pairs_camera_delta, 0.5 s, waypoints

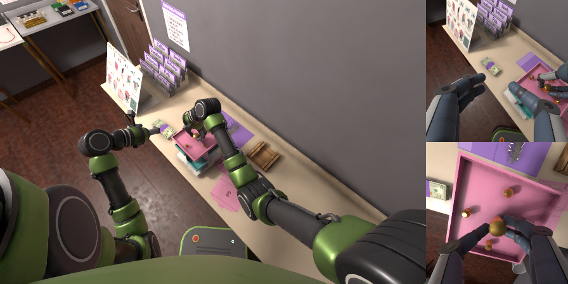R -81 -29 865, 1 51 86, 93 32 -20, 21, tips 0 -19 145, 12 19 147, -12 17 146. L -264 -53 738, -1 -26 97, 100 -1 1, 39, tips 0 29 146, 12 -28 147, -12 -28 147. Base. Camera 971, 0 -50 -87

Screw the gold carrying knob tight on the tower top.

R: position x=-1 y=+0 z=-1 rotation rx=+0.4 ry=+0.6 rz=+2.2 grip=+7 thumb thumb_x=+0 thumb_y=-4 thumb_z=+0 index index_x=+0 index_y=+4 index_z=+0 middle middle_x=+0 middle_y=+4 middle_z=+0 | L: position x=+0 y=+0 z=+0 rotation rx=+0.0 ry=-0.1 rz=+0.0 grip=-1 thumb thumb_x=+0 thumb_y=-1 thumb_z=+0 index index_x=+0 index_y=+1 index_z=+0 middle middle_x=+0 middle_y=+1 middle_z=+0 | base forward=+0 left=+0 turn_left=+0.0
